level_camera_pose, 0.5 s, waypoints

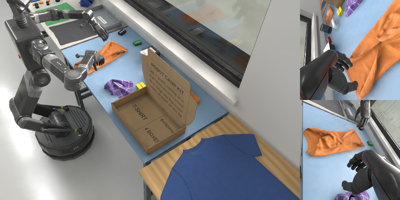R -383 1225 1463, 0 100 5, 10 -5 99, 40, tips 15 19 124, 21 74 125, 4 74 125, -12 75 122, -28 77 109. L -397 1239 1851, 14 93 33, -69 -14 71, 42, tips 14 -18 124, 21 -75 125, 4 -75 125, -13 -76 122, -28 -78 110. Base. Camera 1385, 0 74 68, 100 -1 0
R404806616500600505510495599040t500500500i500500500m500500500r500500500l500500500 L401810713514593533431486571042t500500500i500500500m500500500r500500500l500500500 B500500500

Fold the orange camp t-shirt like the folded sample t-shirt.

R400801624500600500520501598040 L408806746541585533430506571046t500502500i500499500m500499500r500499500l500498500
